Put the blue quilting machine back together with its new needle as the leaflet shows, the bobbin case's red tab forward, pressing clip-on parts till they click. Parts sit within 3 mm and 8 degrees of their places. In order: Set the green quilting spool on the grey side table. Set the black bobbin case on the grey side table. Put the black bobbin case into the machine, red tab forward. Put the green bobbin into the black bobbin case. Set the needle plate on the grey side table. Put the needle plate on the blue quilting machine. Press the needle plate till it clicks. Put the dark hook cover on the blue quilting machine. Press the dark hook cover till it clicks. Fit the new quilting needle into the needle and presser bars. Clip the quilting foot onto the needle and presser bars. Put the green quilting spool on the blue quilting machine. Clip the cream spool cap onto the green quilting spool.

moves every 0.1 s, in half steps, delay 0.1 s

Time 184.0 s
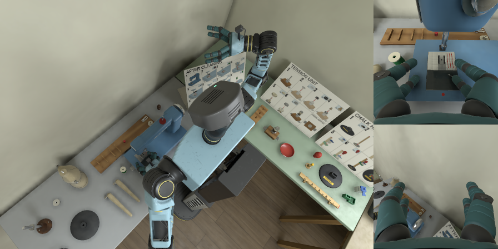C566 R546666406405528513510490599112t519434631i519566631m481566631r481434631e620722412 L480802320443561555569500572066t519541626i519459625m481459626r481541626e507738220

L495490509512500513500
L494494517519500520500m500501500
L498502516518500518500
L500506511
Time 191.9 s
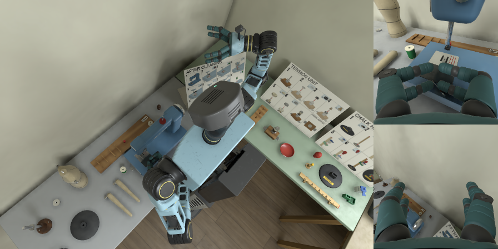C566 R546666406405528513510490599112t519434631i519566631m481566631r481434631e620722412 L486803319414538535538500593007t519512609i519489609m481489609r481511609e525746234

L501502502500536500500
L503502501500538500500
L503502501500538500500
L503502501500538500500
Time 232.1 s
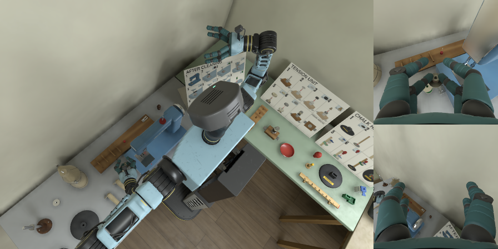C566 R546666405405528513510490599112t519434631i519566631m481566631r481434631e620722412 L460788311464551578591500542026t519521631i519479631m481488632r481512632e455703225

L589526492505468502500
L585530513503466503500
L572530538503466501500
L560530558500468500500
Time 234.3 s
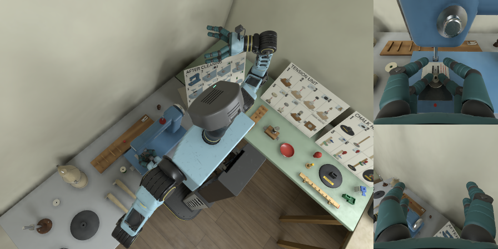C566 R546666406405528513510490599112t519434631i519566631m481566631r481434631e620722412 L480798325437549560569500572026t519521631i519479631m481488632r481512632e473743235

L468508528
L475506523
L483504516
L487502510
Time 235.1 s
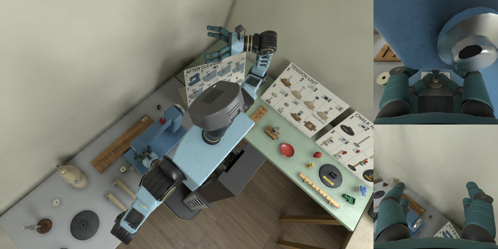C566 R546666406405528513510490599112t519434631i519566631m481566631r481434631e620722412 L474799331437549560569500573026t519521631i519479631m481488632r481512632e471745238

hold
hold
hold
Lm500493500r500507500
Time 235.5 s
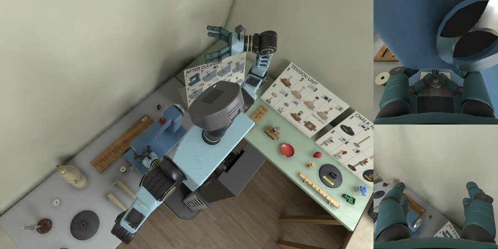C566 R546666406405528513510490599112t519434631i519566631m481566631r481434631e620722412 L474800332437548560569500573026t519521631i519479631m481488632r481512632e471745238

Lm500490500r500510500
Lm500491499r500509499
Lm500491499r500509499
Lm500497500r500503500
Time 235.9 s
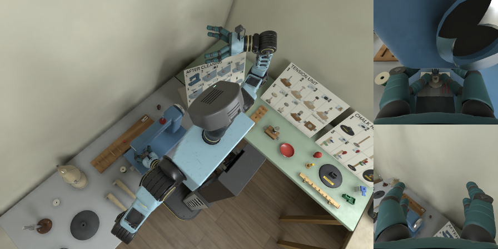C566 R546666406405528513510490599112t519434631i519566631m481566631r481434631e620722412 L474800332437549560569500572026t519521631i519479631m481481632r481519632e471745238

Lm500499500r500501500
Lm500502500r500498500
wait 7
L502496495
L509492490
L523486476
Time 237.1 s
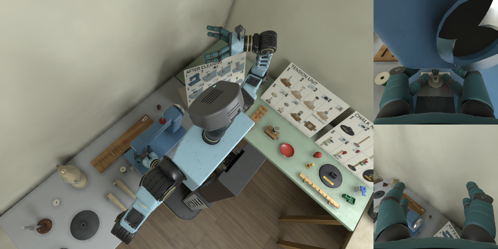C566 R546666406405528513510490599112t519434631i519566631m481566631r481434631e620722412 L474800331437549560569500572026t519521631i519479631m481479631r481521631e471745238

L537482463
L534484467
hold
hold
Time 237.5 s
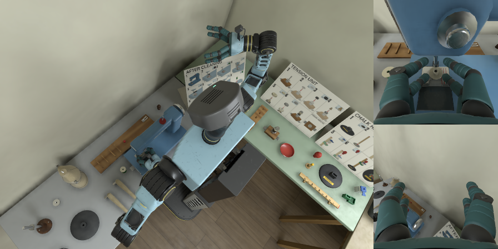C566 R546666406405528513510490599112t519434631i519566631m481566631r481434631e620722412 L478798327437549560569500572026t519521631i519479631m481479631r481521631e472744235

hold
hold
hold
Le512502493
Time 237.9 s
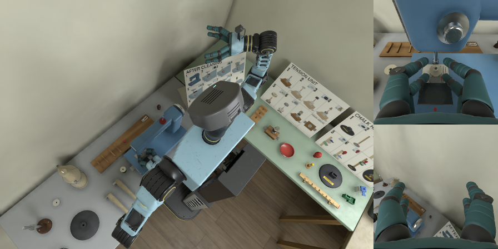C566 R546666406405528513510490599112t519434631i519566631m481566631r481434631e620722412 L479797326437549560569500572026t519521631i519479631m481479631r481521631e473743235

Le534502478
Le557500466
Le574498459
Le585496459
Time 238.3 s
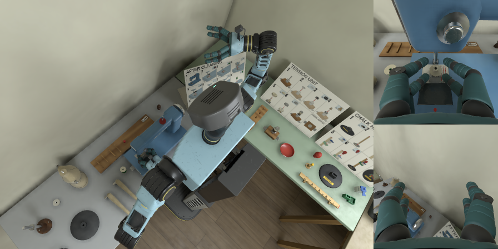C566 R546666406405528512510490599112t519434631i519566631m481566631r481434631e620722412 L479797327437549560569499572026t519521631i519479631m481479631r481521631e480744231

Le593496462
Le599494466
L501498491498504501500t500510492i500489488m500489488r500511488e576484469
L504496483497514499500t500507482i500492481m500492481r500508481e530470468
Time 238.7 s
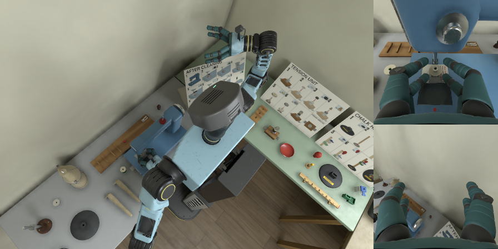C566 R546666406405528513510490599112t519434631i519566631m481566631r481434631e620722412 L479797327437549560569499572026t519521631i519479631m481479631r481521631e490743226

L504494472494526496500i500494483m500494483r500506483
L503494464493536494500t500499487i500500487m500500487r500500487
L497494460491544493500t500495493i500505492m500505492r500495492
L490494461488546492500t500493496i500507495m500507495r500493495
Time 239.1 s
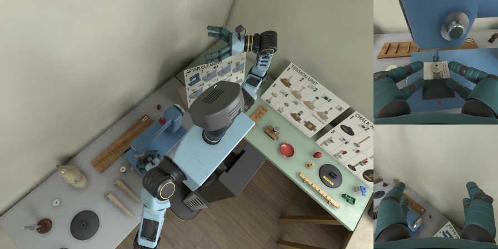C566 R546666406405528513510490599112t519434631i519566631m481566631r481434631e620722412 L480797323445551566577500564039t519528613i519472614m481472614r481528614e491737220

L480496463488548492500t500491498i500509497m500508497r500492497
L471496466486548493500t500498499i500502499m500502499r500499499
L463498472487548495500t500495497i500508496m500508496r500492496
L454498478485548495500t500497500i500504500m500505500r500495500
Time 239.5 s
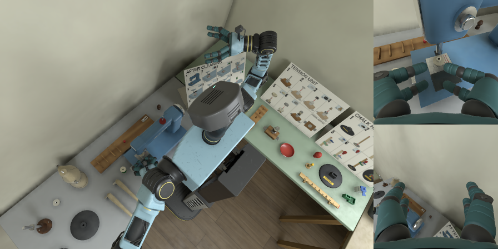C566 R546666405405528513510490599112t519434631i519566631m481566631r481434631e620722412 L477796317468559574592500539024t519520609i519480609m481479609r481521609e468718219

L444500484485548495500t500494497i500509495m500509495r500491495
L436500491486548497500t500489493i500515489m500515489r500485489
L429502501487548499500t500497499i500504499m500504499r500496499
L427502510489550500500t500503503i500496504m500496504r500504504
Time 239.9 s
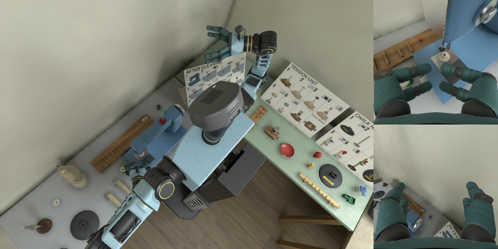C566 R546666405405528513510490599112t519434631i519566631m481566631r481434631e620722412 L470796315487564576599500517009t519513606i519488605m481488605r481512605e456706224

L430506513486546502500
L441506515489536500500
L454500514494528500500i500497502m500497502r500503502
Re500500500 L464496517498522501500e516528491
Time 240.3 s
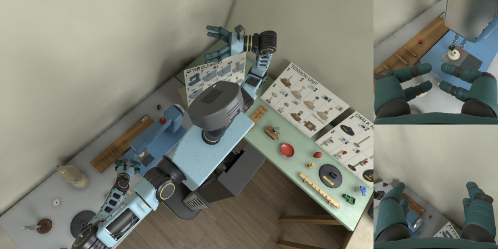C566 R546666406405528513510490599112t519434631i519566631m481566631r481434631e620722412 L460797317506569572600500491014t519516609i519485608m481486608r481515608e453701227

L468496517500522500500e514534492
L465500531500528500500
L460498551500538500500
L458498567502544499500
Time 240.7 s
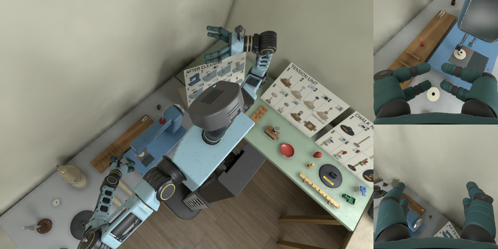C566 R546666405405528513510490599112t519434631i519566631m481566631r481434631e620722412 L453797321518570570597500476016t519516609i519484609m481484609r481516609e456712226

L464498575506548498500
L475498581511548495500
L485496584514548492500
L495496582517546489500
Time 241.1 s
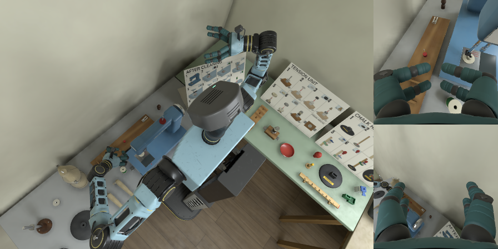C566 R546666405405528513510490599112t519434631i519566631m481566631r481434631e620722412 L448797331534568566589500455016t519516609i519484609m481484609r481516609e459727232

L501498577520544485500
L506498569523542482500
L510500561524538479500
L512502551523534478500
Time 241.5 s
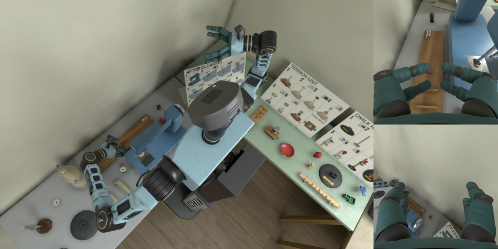C566 R546666406405528513510490599112t519434631i519566631m481566631r481434631e620722412 L448797345557555561573499432016t519516609i519484609m481484609r481516609e457743253

L513502542523532476500
L513502531521526476500
L511502521518522480500
L509502511512514487500
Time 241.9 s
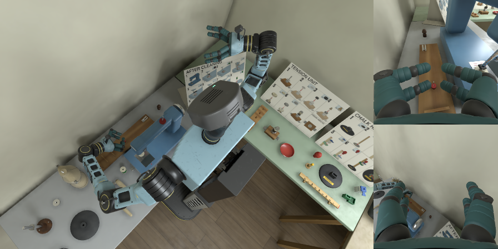C566 R546666406405528513510490599112t519434631i519566631m481566631r481434631e620722412 L450797352573539555560500420016t519516609i519484609m481484609r481516609e457747269

hold
L503500501501502497500
hold
hold
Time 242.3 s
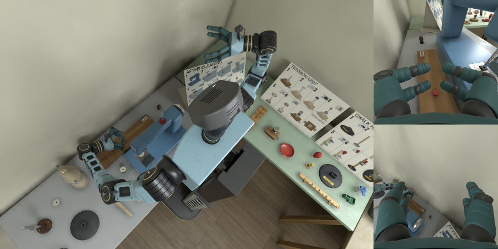C566 R546666406405528513510490599112t519434631i519566631m481566631r481434631e620722412 L451797353578534553556500417016t519516609i519484609m481484609r481516609e457747273

hold
R499502498 L499502498
R501514497e500514500 L501514497e498514501
R501532497e500532500 L501532497e498530501
R501548497e498550501 L501548497e499546503
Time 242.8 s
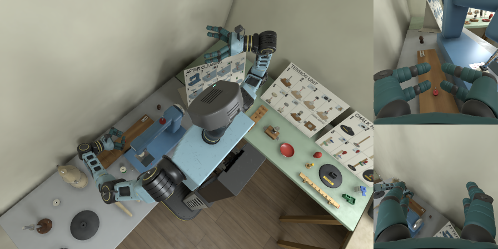C566 R546667406405528513510490599112t519434631i519566631m481566631r481434631e620724412 L451798353578534553557500418016t519516609i519484609m481484609r481516609e456748273

R501556497e498556501 L499556498e500552504
R501552497e501552502 L501552497e498554501
R501538497e503536501 L501538497e499544498
Le498526496
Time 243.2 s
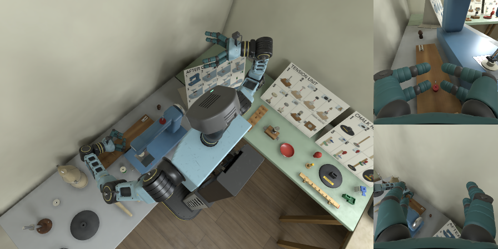C566 R546674406405528513510490599112t519434631i519566631m481566631r481434631e620731412 L451806353578534553557500418016t519516609i519484609m481484609r481516609e456755274

L501506497
hold
hold
hold
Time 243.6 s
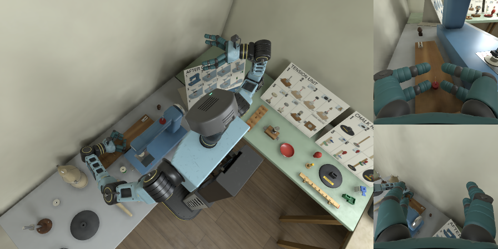C566 R546677406405528513510490599112t519434631i519566631m481566631r481434631e620733412 L451808353578534553557500418016t519516609i519484609m481484609r481516609e456758273

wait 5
L504502500
L507504501
L509506505
L509506505
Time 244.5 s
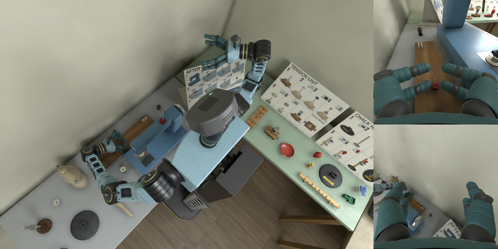C566 R546677406405528513510490599112t519434631i519566631m481566631r481434631e620733412 L451809353578534553557500418016t519516609i519484609m481484609r481516609e456758273

L509506505
L510506503
L507504501
L504502500
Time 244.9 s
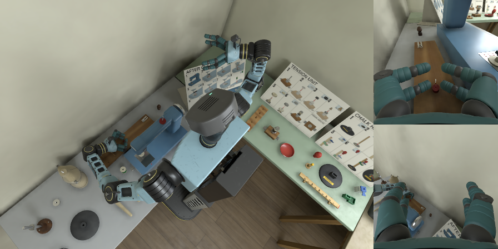C566 R546677406405528513510490599112t519434631i519566631m481566631r481434631e620733412 L453810354578534553557500418016t519516609i519484609m481484609r481516609e457759274

hold
L502500499
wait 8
Lt500495500i500505500m500505500r500495500
hold
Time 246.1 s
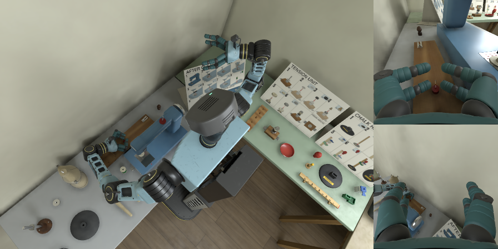C566 R546677406405528513510490599112t519434631i519566631m481566631r481434631e620733412 L453810354578534553557500418016t519516609i519484609m481484609r481516609e457759274

Lt500495500i500505500m500505500r500495500
Lt500495500i500505500m500505500r500495500
Lt500495500i500505500m500505500r500495500
Lt500495500i500505500m500505500r500495500
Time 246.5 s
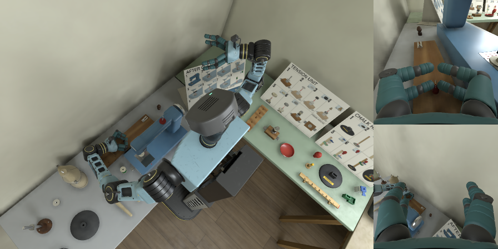C566 R546677406405528513510490599112t519434631i519566631m481566631r481434631e620733412 L453810354578534553557500418003t519509609i519490609m481490609r481510609e457759274

Lt500496500i500505500m500505500r500495500
Lt500498498i500504497m500504497r500496497
Lt500496495i500507493m500508493r500492493
Lt500499498i500502497m500503497r500497497
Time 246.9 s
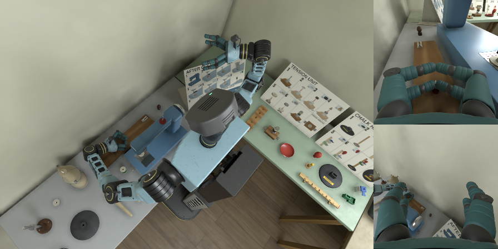C566 R546677406405528513510490599112t519434631i519566631m481566631r481434631e620733412 L453810354578534553557500418000t519506609i519494609m481493609r481507609e457759274

Lt500501500i500500499m500500499r500500499
Lt500500501i500501500m500498501
Lt500499500
Lm500499500r500501500
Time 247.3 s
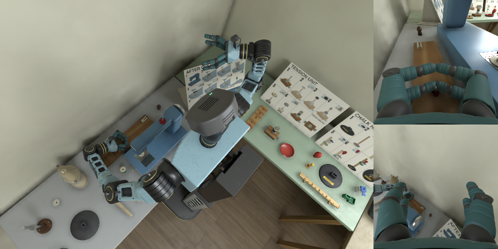C566 R546677406405528513510490599112t519434631i519566631m481566631r481434631e620733412 L453810354578534553557500418000t519507609i519493608m481494608r481506608e457759274

Lm500499500r500501500
Lm500499500r500501500
Lm500499500r500501500
Lm500499500
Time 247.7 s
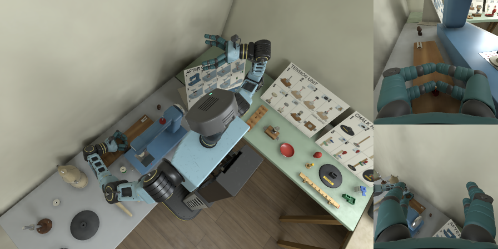C566 R546677406405528513510490599112t519434631i519566631m481566631r481434631e620733412 L453810354578534553557500418000t519507609i519493609m481493608r481507608e457759274

hold
L501496497
L501492497
L502490499m500501500
L502488499r500499500
L502488499
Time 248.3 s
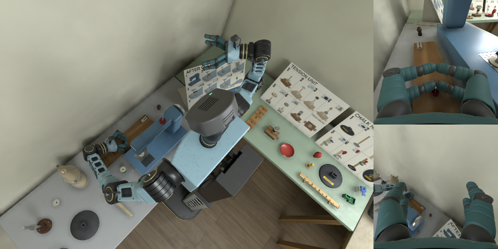C566 R546677406405528513510490599112t519434631i519566631m481566631r481434631e620733412 L453809354578534553557500418000t519507609i519493609m481493608r481508608e457759273

L501488497
L501488497
L501488497m500501499r500499499
hold
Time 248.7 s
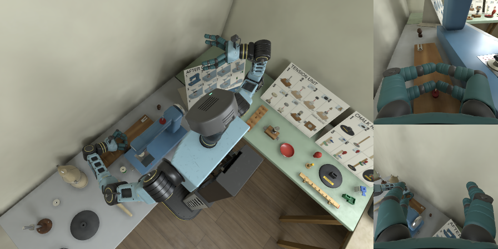C566 R546677406405528513510490599112t519434631i519566631m481566631r481434631e620733412 L453807354577534553557500418000t519507609i519493609m481493608r481507608e457758272

Lm500502499r500498499
hold
Lr500498500
hold
hold
Lr500498499
Lm500502499
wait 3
Lt500500499i500500499m500500499r500500499
Lt500505500i500496500m500496500r500504500
Lt500508501i500492501m500492501r500508501
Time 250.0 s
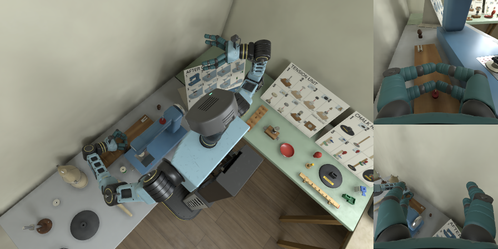C566 R546677406405528513510490599112t519434631i519566631m481566631r481434631e620733412 L453806354578534553557500418000t519507609i519493609m481493608r481507608e457758272

Lt500508501i500491501m500491501r500509501
hold
Lt500503500
Lm500499500
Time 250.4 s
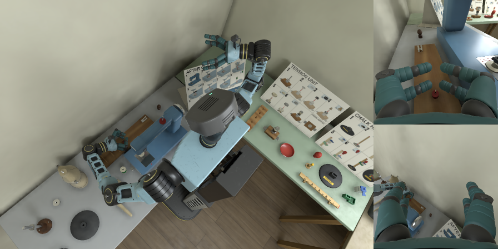C566 R546677406405528513510490599112t519434631i519566631m481566631r481434631e620733412 L453806354578534553557500418015t519515609i519485610m481485609r481515609e457758272

hold
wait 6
L493506494
L487512490
L487518490
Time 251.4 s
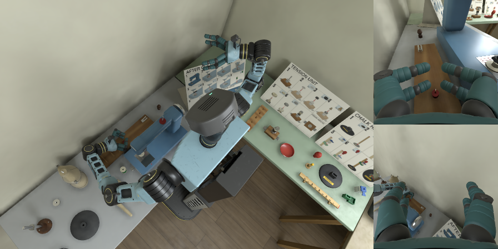C566 R546677406405528513510490599112t519434631i519566631m481566631r481434631e620733412 L452807354578534553557500418017t519516609i519484610m481484609r481516609e457758272

R501498497 L493518492
L498514496
hold
hold
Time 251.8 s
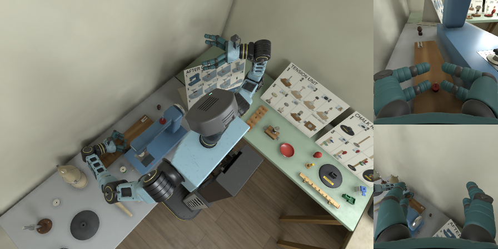C566 R546677406405528513510490599112t519434631i519566631m481566631r481434631e620733412 L451810353578534553557500418017t519516609i519484610m481484609r481516609e457758274

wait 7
Lt500495500i500506500m500505500r500495500
hold
Lt500495500m500505500r500495500
Lt500495500i500506500m500505500r500495500
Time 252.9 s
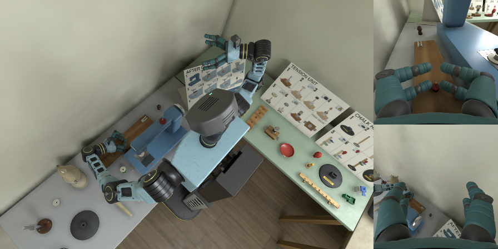C566 R546677406405528513510490599112t519434631i519566631m481566631r481434631e620733412 L452810353578534553557500418008t519512609i519488610m481488609r481513609e457758274

Lt500495500i500506500m500505500r500495500
Lt500495500m500505500r500495500
Lt500495500i500504500m500505500r500495500
Lt500499499i500502498m500502499r500498499
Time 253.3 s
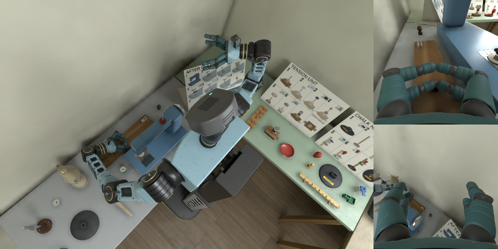C566 R546677406405528513510490599112t519434631i519566631m481566631r481434631e620733412 L452810353578534553557500418000t519507610i519493610m481492609r481508610e457758274

Li500502497m500502498r500498498
Lt500500498
Li500502498
hold
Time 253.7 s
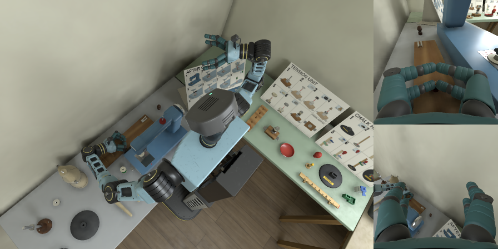C566 R546677406405528513510490599112t519434631i519566631m481566631r481434631e620733412 L452810353578534553557500418000t519507609i519494609m481493609r481507609e457758274

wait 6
L502498499
L504498500
hold
hold
L502498499
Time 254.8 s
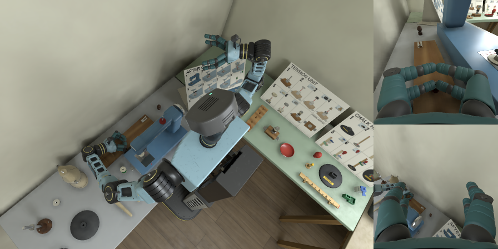C566 R546677406405528513510490599112t519434631i519566631m481566631r481434631e620733412 L452810354578534553557500418000t519507609i519494609m481493609r481507609e457759274

hold
hold
hold
hold
hold
